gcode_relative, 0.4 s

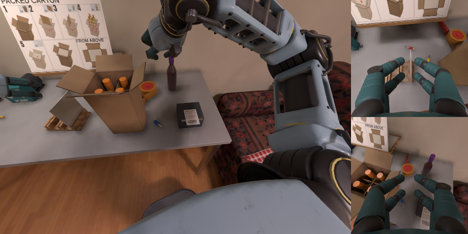R 494 -135 356, 77 3 -64, 4 -100 0, 18, tips 18 -17 131, 19 17 131, -19 17 131, -19 -17 131. L 627 307 244, 64 -29 -71, -41 -91 0, 18, tips 18 17 131, 19 -17 131, -19 -17 131, -19 17 131. Base. Head -23 52. Camera 123 -29 509, 57 -24 -79, -39 -92 0

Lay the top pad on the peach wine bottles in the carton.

T1 G91 G1 X0.0 Y0.0 Z0.0 A0.0 B0.0 C0.0 S17.9
T2 G91 G1 X-2.1 Y0.8 Z-14.3 A0.0 B0.0 C0.0 S18.4
